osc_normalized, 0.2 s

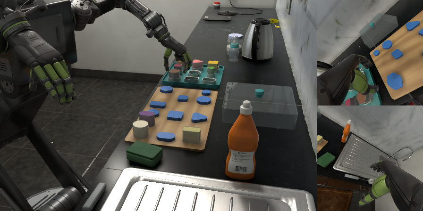R 451 -330 291, 0 0 -100, 100 0 0, 96, tips 15 -12 123, 21 106 124, 4 106 125, -13 107 122, -28 104 102. L 379 424 93, 0 1 -100, -97 -25 0, 62, tips 15 -8 124, 24 -86 125, 6 -85 125, -10 -40 66, -21 -39 59. Base. Camera 1033 -844 602, -46 78 -43, 87 50 -1

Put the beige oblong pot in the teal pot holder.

[0.003, 0.001, -0.001, 0.000, 0.000, 0.000, -1.00, 0.000, 0.000, 0.000, 0.000, 0.000, 0.000, 0.000, 0.000, 0.000, 0.000, 0.000, 0.000, 0.000, 0.000, 0.000, 0.164, -0.234, 0.001, 0.000, 0.000, 0.000, -0.32, 0.000, 0.000, 0.000, 0.000, 0.000, 0.000, 0.000, 0.000, 0.000, 0.000, 0.000, 0.000, 0.000, 0.000, 0.000, 0.000, 0.000, 0.000]
